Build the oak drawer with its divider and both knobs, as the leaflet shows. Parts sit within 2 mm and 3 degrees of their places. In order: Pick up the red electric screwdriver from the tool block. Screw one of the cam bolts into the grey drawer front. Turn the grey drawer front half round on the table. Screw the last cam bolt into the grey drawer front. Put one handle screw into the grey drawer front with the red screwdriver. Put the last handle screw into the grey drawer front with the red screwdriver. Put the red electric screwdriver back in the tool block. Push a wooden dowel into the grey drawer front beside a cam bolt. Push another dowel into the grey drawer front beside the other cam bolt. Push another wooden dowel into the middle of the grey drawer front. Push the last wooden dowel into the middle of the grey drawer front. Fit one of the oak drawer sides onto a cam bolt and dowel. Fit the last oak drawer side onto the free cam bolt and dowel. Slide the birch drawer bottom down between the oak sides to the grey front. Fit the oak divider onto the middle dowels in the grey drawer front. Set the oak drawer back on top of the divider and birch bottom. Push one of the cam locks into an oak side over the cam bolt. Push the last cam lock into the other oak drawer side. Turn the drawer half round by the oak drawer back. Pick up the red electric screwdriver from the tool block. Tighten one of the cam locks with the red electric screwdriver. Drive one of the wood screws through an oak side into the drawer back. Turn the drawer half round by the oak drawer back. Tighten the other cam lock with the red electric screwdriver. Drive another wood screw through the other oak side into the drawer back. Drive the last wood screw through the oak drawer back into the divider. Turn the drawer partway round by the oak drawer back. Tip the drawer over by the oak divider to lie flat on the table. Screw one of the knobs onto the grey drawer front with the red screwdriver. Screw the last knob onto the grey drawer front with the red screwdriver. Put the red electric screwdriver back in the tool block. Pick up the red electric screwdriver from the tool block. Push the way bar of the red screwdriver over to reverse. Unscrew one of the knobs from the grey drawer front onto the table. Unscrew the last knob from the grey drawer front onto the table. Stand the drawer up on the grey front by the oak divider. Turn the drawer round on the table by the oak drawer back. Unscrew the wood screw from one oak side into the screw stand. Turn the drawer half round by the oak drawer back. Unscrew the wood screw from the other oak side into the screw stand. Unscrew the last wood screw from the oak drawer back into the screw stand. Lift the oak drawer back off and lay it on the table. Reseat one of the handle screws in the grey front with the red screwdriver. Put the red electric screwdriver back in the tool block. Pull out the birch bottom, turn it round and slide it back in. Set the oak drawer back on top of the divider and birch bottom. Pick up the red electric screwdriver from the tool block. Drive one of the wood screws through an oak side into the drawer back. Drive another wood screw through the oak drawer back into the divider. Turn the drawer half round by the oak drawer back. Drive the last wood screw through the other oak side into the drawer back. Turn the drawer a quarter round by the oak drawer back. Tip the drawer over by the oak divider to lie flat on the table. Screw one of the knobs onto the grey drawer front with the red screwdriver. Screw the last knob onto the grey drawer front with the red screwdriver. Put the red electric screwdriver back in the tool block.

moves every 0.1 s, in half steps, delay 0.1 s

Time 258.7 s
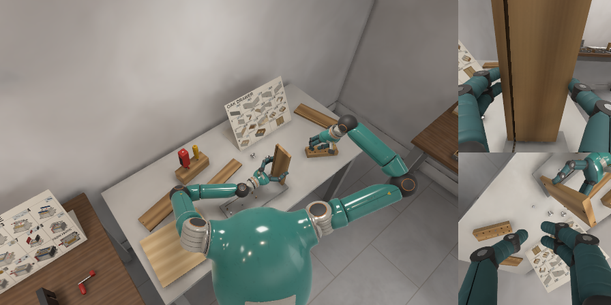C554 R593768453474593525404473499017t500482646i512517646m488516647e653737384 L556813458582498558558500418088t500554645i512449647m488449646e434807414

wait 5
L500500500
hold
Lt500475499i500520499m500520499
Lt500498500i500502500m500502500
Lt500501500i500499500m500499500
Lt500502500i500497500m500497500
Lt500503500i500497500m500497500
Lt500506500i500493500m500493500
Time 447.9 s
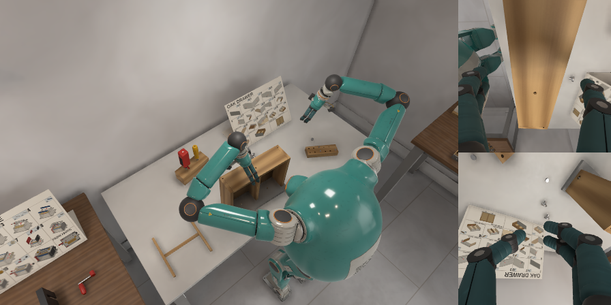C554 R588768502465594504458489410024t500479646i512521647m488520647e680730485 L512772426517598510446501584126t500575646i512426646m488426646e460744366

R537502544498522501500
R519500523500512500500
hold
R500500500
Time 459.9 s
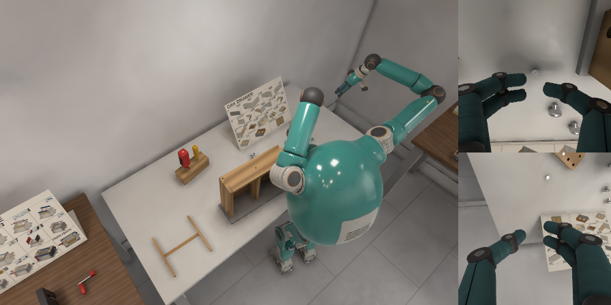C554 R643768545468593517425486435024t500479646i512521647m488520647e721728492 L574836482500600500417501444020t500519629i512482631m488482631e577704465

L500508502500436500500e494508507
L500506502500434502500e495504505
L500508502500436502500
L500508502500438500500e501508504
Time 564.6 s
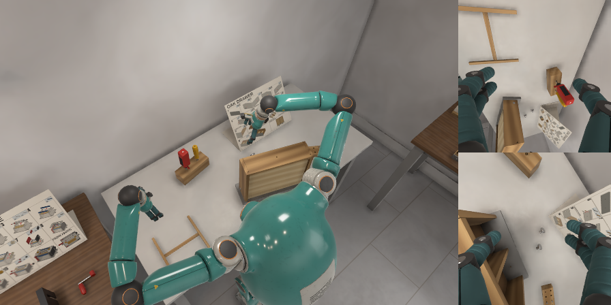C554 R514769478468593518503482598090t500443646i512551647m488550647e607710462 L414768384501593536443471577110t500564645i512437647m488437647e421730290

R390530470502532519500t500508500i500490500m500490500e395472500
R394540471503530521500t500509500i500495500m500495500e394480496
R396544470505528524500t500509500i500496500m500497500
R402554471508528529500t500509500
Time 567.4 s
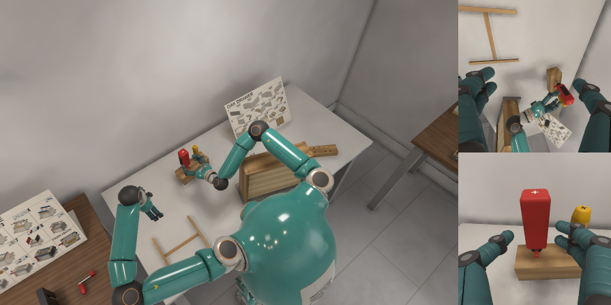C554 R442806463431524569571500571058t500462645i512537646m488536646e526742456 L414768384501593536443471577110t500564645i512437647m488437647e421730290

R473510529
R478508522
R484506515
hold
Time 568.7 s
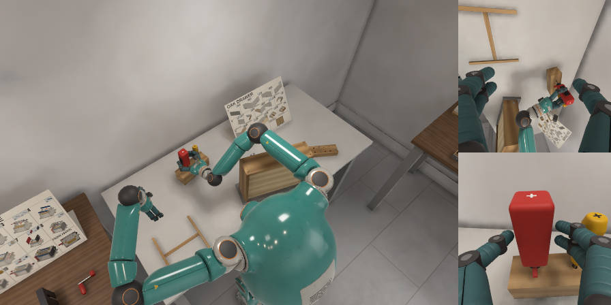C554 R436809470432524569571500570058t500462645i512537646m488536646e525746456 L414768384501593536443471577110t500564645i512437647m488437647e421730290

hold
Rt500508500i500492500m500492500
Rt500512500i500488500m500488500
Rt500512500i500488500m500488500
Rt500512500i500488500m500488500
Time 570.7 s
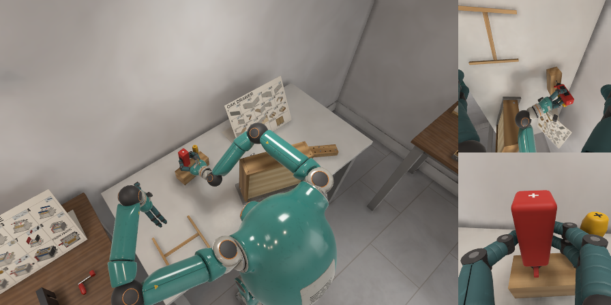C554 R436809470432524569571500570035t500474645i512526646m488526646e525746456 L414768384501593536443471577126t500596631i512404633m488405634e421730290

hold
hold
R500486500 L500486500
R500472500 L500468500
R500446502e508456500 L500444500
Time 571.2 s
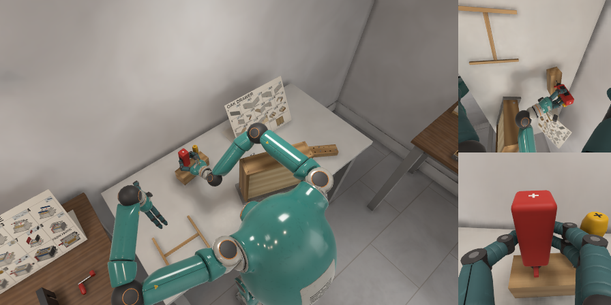C554 R436809470432524569571500570035t500474645i512526646m488526646e525745456 L414767384501593536443471577126t500601626i512397628m488398628e421730291

R500432500e513446499 L502430500
R500418500e518440500 L502440500
R500410500e521438497 L500458500
R500412500e523442497 L500482500
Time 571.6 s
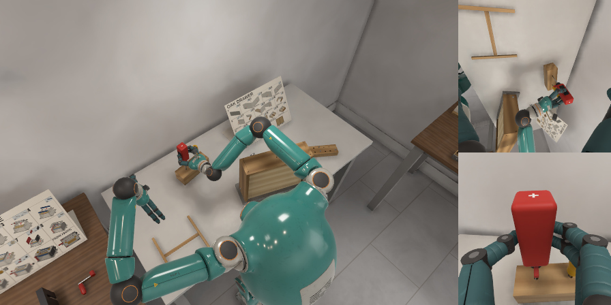C554 R436797470432524569571500570035t500474645i512526646m488526646e528735456 L414755384501593537443471577126t500601626i512397628m488398628e420728294

R498402501e526438494 L500492500
R500402500e530438493
R500392500502500500500e529438488
R500394500e532440487
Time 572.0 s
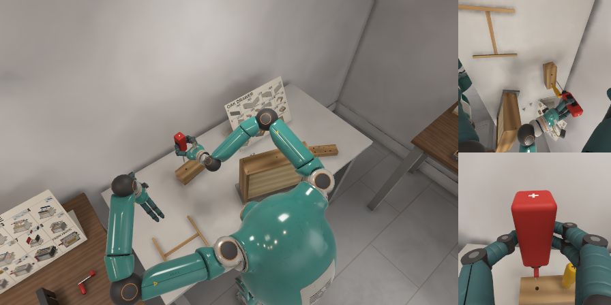C554 R436774470432525569571500570035t500474645i512526646m488526646e534721455 L414751384502593536443471577126t500601626i512397628m488398628e420728295

R500400500e530446486
R500394502e530450485
R500410502e527460488
R500432500e519470488
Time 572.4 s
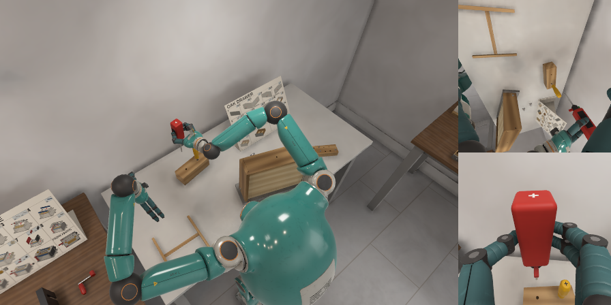C554 R436754470432524569571500570035t500474645i512526646m488526646e541709452 L414751384501593536443471577126t500601626i512397628m488398628e420728295

R500452498
R500482500
hold
hold
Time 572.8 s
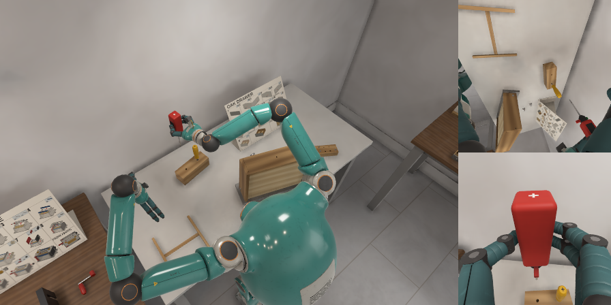C554 R436742470432524569571500570035t500474645i512526646m488526646e543705450 L414751384501593536443471577126t500601626i512397628m488398628e420728295

hold
B500500499
B500500492
B500500480
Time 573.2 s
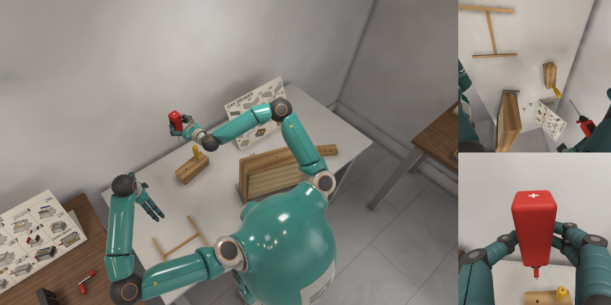C554 R436741470432524569571500570035t500474645i512526646m488526646e544705450 L414751385502593536444471577126t500601626i512397628m488398628e420728295

B501501465
B501501451
B501501440
B501501433
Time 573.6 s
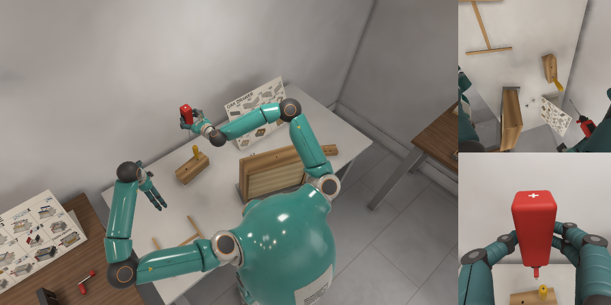C554 R450742482441524577579500561035t500474645i512526646m488526646e552705450 L418751399506593536453471583126t500601626i512397628m488398628e415728307

B501501428
B501501428
B502501429
B502501434
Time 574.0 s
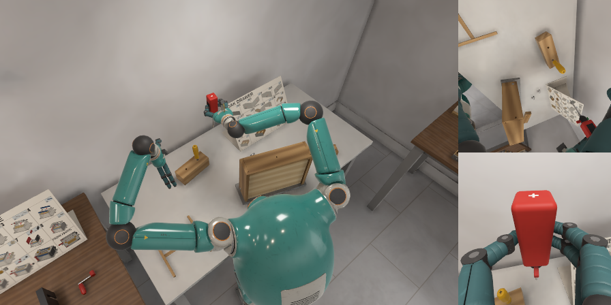C554 R479741499458524588590500543035t500474645i512526646m488526646e572705446 L430751425513593534472471591126t500601626i512397628m488398628e407728335

B501501441
B500501452
B500500465
B500500480
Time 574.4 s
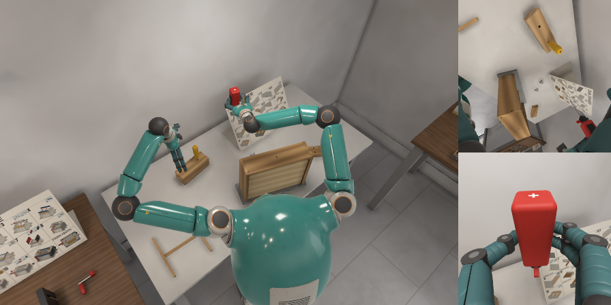C554 R504742508473524593596500528035t500474645i512526646m488526646e588705440 L443751443519593531487471595126t500601626i512397628m488398628e406728360

hold
hold
hold
hold
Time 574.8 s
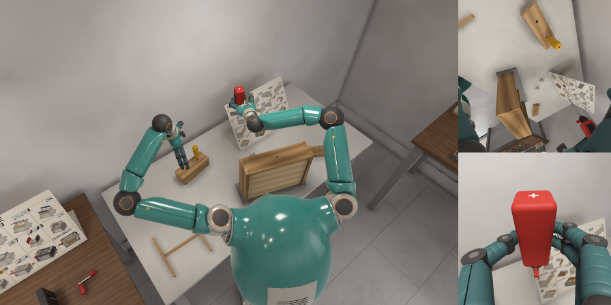C554 R507742509475524594597500526035t500474645i512526646m488526646e590705438 L445751445519593531489471595126t500601626i512397628m488398628e406728365

hold
R502482500 L514504501500508502500t500498502i500503502m500503502
R502462500 L534508504499516504500t500496504i500512507m500512507
R504442499495502505500 L565516505499530506500t500496505i500506504
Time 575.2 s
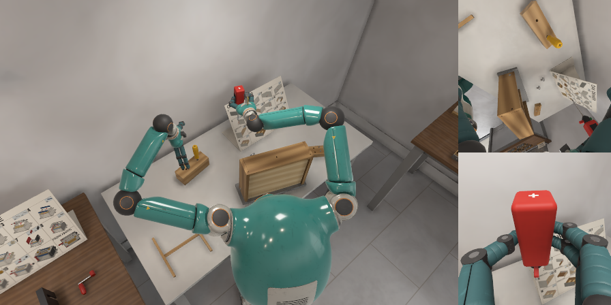C554 R507741509475524594597500526035t500474645i512526646m488526646e591705438 L446752445519593530491471595126t500601626i512398629m488398629e406728365

R509442498488506509500 L590524503500544510500t500496504i500506503m500505503
R511470496477508519500t500542476m500464483 L606530502499550512500t500495504i500504502m500502501
R512506494466510529500 L613530502499554512500i500503502m500503502
R515536495457512535500 L615530502500554510500t500488507i500509505m500511506e532484582
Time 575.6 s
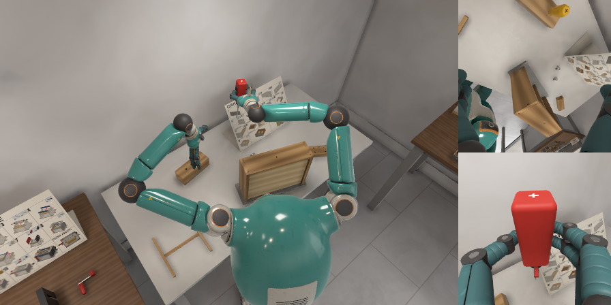C554 R509731508476534591597514520035t500474645i512526646m488526646e593701435 L467757445521595523526472593126t500595632i512408635m488408635e409726376

R515546495452514538500 L615530502500554510500t500497502i500503502m500502501
R516550493452514540500e529522517 L615530500499554512500t500490506i500509505m500507504
R516550493452514540500 L617530501497556512500t500504498i500497498m500495497
R514544493452516540500 L617530501497556512500
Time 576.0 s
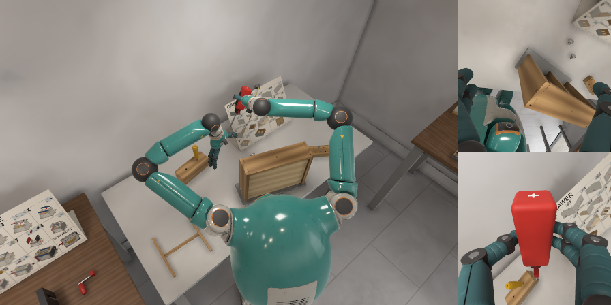C554 R512742506471556578589545501035t500474645i512526646m488526646e599706439 L492764445519597513563477574126t500586637i512414639m488415639e417724395

R512536493454518540500 L615530502500554510500
R509522490455520541500 L611530501500552510500e589496585
R505512489455524541500 L603526499500548510500e588494570
R503506488457526541500 L576520499500536508500i500499500
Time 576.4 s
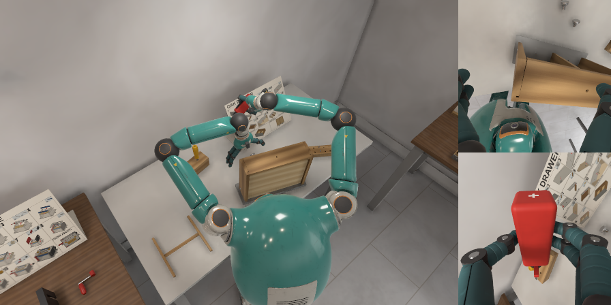C554 R514749504462570560570565470035t500474645i512526646m488526646e605712443 L516771446514599505589485543126t500592634i512410636m488410636e435723416

R501504488460524540500 L548512499501522504500
R501508488458524539500 L521508499500510500500
R501506488458526539500
R504502493458528539500
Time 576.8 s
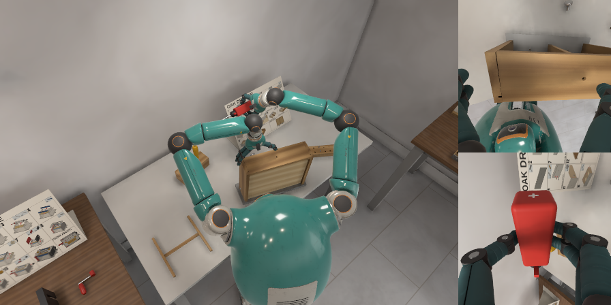C554 R514751502451573548545568442035t500474645i512526646m488526646e610717445 L525773445511599503595488530126t500592634i512409636m488409635e446723424

R505498495458528539500e529514501 L498498500500500500500
R507490504460530540500
R510484511462532538500 L500500500
R509482514462532538500
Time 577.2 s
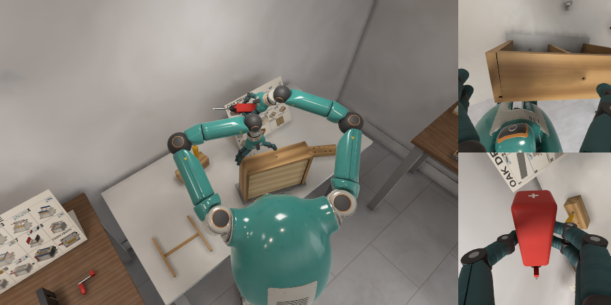C554 R514750501438569537506551414035t500474645i512526646m488526646e615721446 L525773445512599503595488530126t500592634i512409636m488409635e446723424

R508480516462532538500
R510482517462532538500
R511480515462532538500
R513480515462534538500
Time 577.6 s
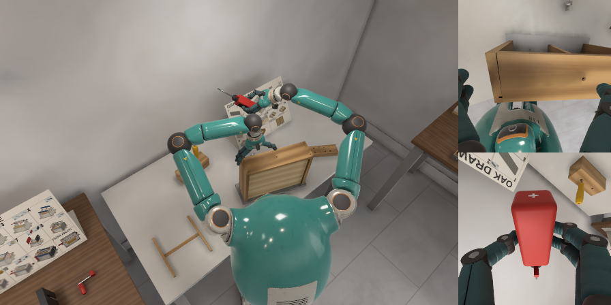C554 R516746505428560535473522406035t500474645i512526646m488526646e620724446 L525773445512599503595488530126t500592634i512409636m488409635e446723424

R514480518462534538500
R523484526462534538500
R530486532462536538500
R536486537464536539500
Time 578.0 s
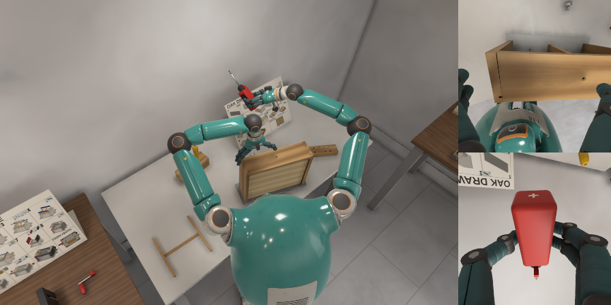C554 R520742510421548539449485416035t500474645i512526646m488526646e625726445 L525773445512599503595488530126t500592634i512409636m488409635e446723424

R540488540464536539500
R540490540465536537500
R540488540465536537500
R540488538465536537500
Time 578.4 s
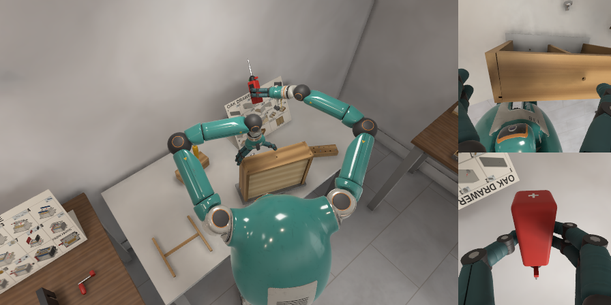C554 R528740519421537549438448441035t500474645i512526646m488526646e631726443 L525773445512599503595488530126t500592634i512409636m488409635e446723424

R542488541465538537500
R546494540465538537500
R553500537467540537500
R558510532469538534500e497444470 Le500500500
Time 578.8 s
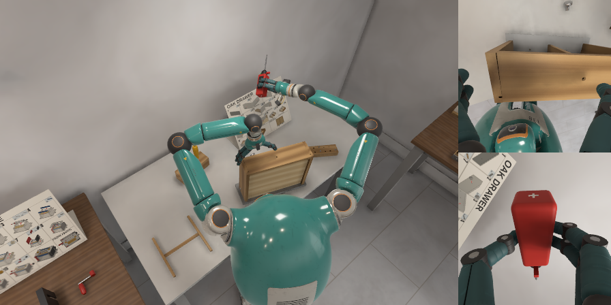C554 R538739528428531562445420475035t500474645i512526646m488526646e633722440 L525773445512599503595488530126t500592634i512409636m488409635e446723424

R558514526472534532500e485434468
R562520527470534532500
R569518531469538534500
R578520537469544536500 L500500500
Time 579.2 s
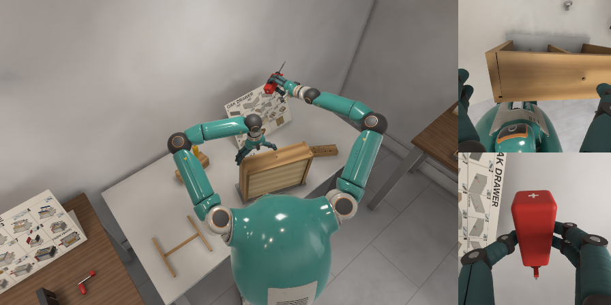C554 R551742534438529573465407507035t500474645i512526646m488526646e631710433 L525773445512599503595488530126t500592634i512409636m488409635e446723424

R576520536469542536500
R567520530472538532500
R555518521478532526500
R545514517480526522500
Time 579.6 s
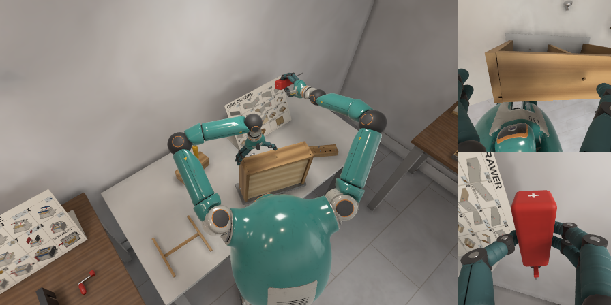C554 R567747541453532583495406533035t500474645i512526646m488526646e626704430 L525773445512599503595488530126t500592634i512409636m488409635e446723424

R542516514483524521500
R539518507485522519500e510506500
R534518502488520516500e515506497
R535520500486520515500e513506499
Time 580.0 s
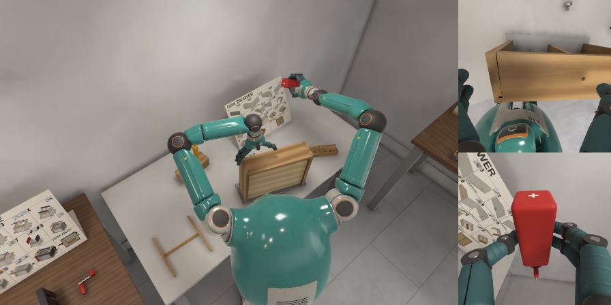C554 R576750544462535586516411544035t500474645i512526646m488526646e626703430 L525773445512599503595488530126t500592634i512409636m488409635e446723424

R531518499489520514500e508504500
R536526496486522517500e511504498
R557538495480532524500e517506496
R574552493474542531500e523512497
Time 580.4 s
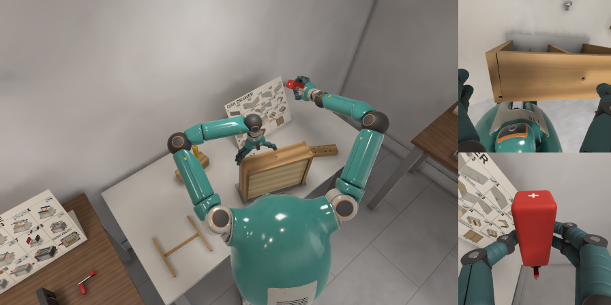C554 R584756543472540587534419548035t500474645i512526646m488526646e629704430 L525773445512599504595488530126t500592634i512409636m488409635e446723424

R580558490471548534500e528516496
R580554490473548537500e533524500
R576554491473546535500e536534504
R575554489473546535500e543540500
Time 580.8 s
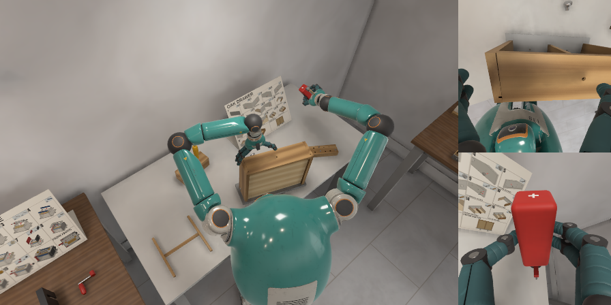C554 R599767542487551585565439546035t500474645i512526646m488526646e635708429 L525773445512599503595488530126t500592634i512409636m488409635e446723424

R569556479474546533500e545546500
R563556468474546533500e546546496
R555558457472548530500e544548496
R551560450472550530500e539540491
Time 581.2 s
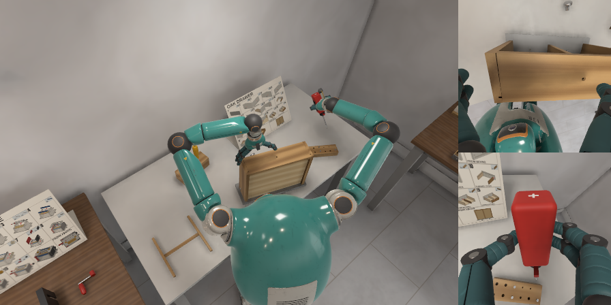C554 R616781536502568573592471525035t500474645i512526646m488526646e644717429 L525773445512599503595488530126t500592634i512409636m488409635e446723424

R548560445474550531500e529526488
R542554452478544526500
R523528472487526513500
hold
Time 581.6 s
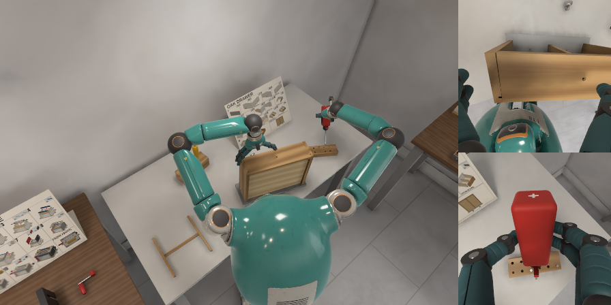C554 R626794526509581558600492496035t500474645i512526646m488526646e651724428 L525773445512599503595488530126t500592634i512409636m488409635e446723424

Rt500542477i500463482m500463482
hold
hold
R522524478489520512500
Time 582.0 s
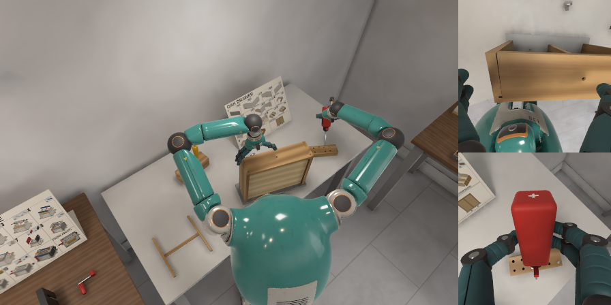C554 R626794525509581557600493495035t500474645i512526646m488526646e651724427 L525773445512599503595488530126t500592634i512409636m488409635e446723424

R539548456478540526500
R546558445473548529500
R538552445473550529500
R524546440471550526500
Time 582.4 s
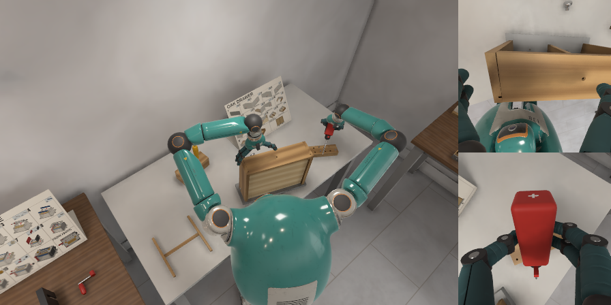C554 R634804516508591541594507467035t500474645i512526646m488526646e654727426 L525773445512599503595488530126t500592634i512409636m488409635e446723424

R511540435469550526500
R506536432469550526500e508506494
R504534431467550525500e510508494
R502534431467550525500e512512493
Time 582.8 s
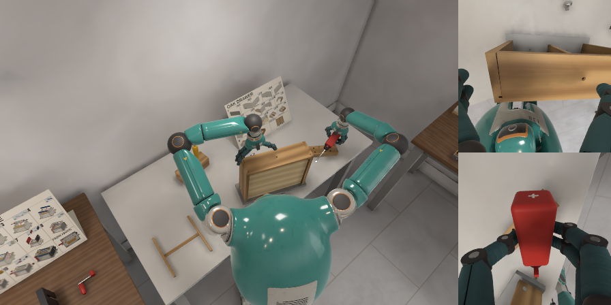C554 R636814501500598518573512433035t500474645i512526646m488526646e656730425 L525773445512599503595488530126t500592634i512409636m488409635e446723424

R501536433469548526500e515514489
R502538437472546524500
R502546441473542520500
R502562457480530516500
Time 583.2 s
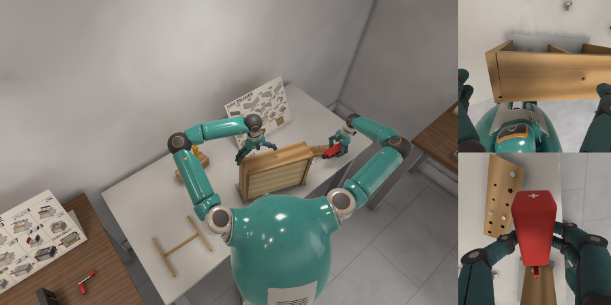C554 R636822487484599498543506410035t500474645i512526646m488526646e659732422 L525773445512599503595488530126t500592634i512409636m488409635e446723424

R500576475489516510500
R500570490495506505500
R499548498
R498522500500500500500
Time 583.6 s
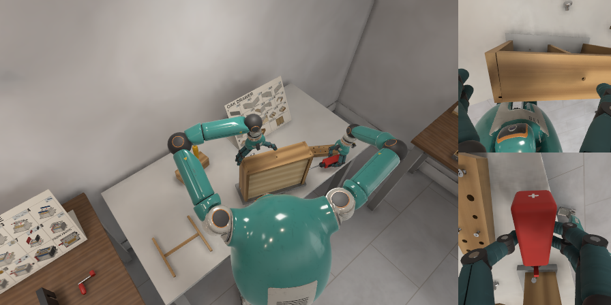C554 R636837482477597493533500405035t500474645i512526646m488526646e660739425 L525773445512599503595488530126t500592634i512409636m488409635e446723424

hold
hold
hold
L500512500
L500526498
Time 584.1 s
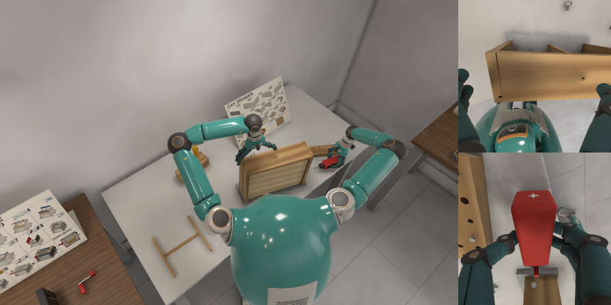C554 R636839482478597493532500405035t500474645i512526646m488526646e659740426 L525773445512599503595488530126t500592634i512409636m488409635e446723424

L502540499
L505548497
L506544499
L508532502
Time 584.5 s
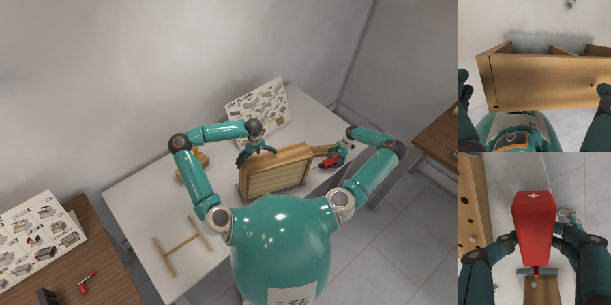C554 R636839482478597493533500405035t500474645i512526646m488526646e659740426 L526781445512599503595488530126t500592634i512409636m488409635e446727425

L506526501
L502522500
L498522500t500498502
L498520500t500496503
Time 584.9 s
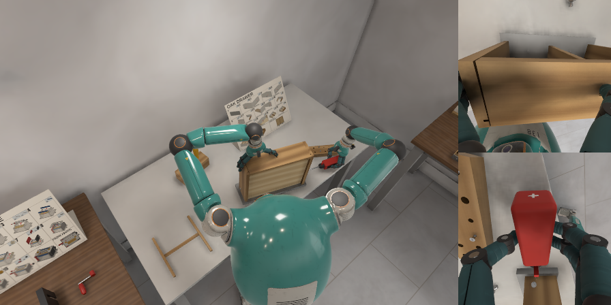C554 R636839482478597493533501405035t500474645i512526646m488526646e659740426 L527786445513599504594486530126t500595632i512409636m488409635e446730427

L500518500t500494505
Lt500493506
Lt500491506
Lt500490507
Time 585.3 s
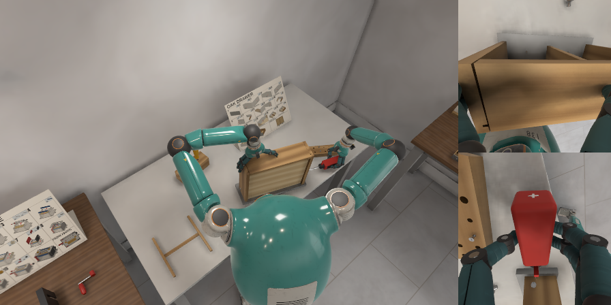C554 R636839482478597493533500405035t500474645i512526646m488526646e659740426 L527787445516599505594483530126t500597631i512409635m488409635e444731426

Lt500489507
R493494503
R483490504 Lt500488508
R477488503e492490506 Lt500487508i500501500
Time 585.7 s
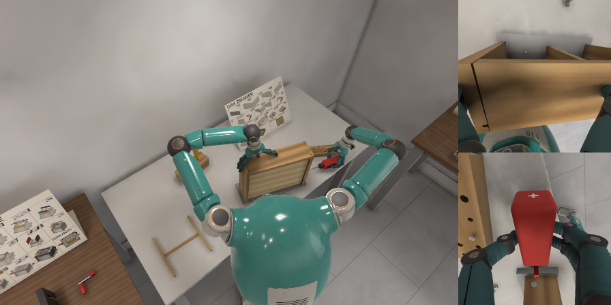C554 R635838482478597493532501405035t500474645i512526646m488526646e659740426 L527787446516599505594483529126t500596631i512409635m488409635e444731426

R479490503e490486506 Lt500487509
Re495494505 Lt500486509
R498498501 Lt500485510m500500501
Lt500485510
